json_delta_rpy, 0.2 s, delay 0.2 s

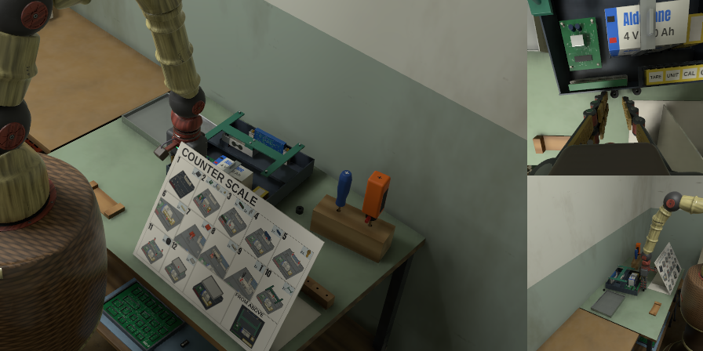R 446 -190 56, 0 0 -100, -33 -94 0, 29. Base. Camera -845 -790 1367, 72 22 -66, 36 -93 8

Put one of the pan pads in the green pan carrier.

{"arm": {"position": {"x": 1.1, "y": -0.5, "z": -2.8}}}
